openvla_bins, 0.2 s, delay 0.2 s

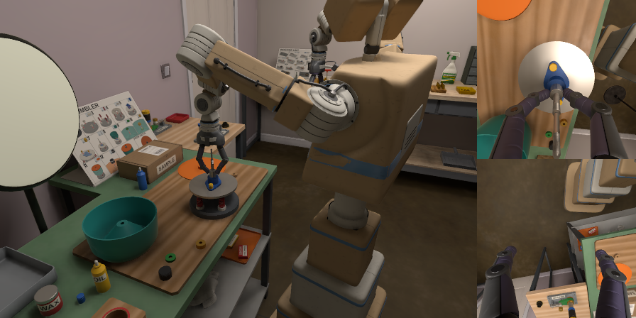R 328 -274 1302, 1 90 44, -62 36 -70, 126, tips 0 -74 146, 0 74 147. L -88 37 1025, 2 89 45, 97 9 -21, 18, tips 0 18 146, 0 -17 147. Base. Camera 1495, -1 -90 -45

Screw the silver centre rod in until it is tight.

128 128 128 128 128 128 255 128 128 128 128 128 128 128 128 128 127 77 103 51 128 129 128 128 128 128 128 128 128
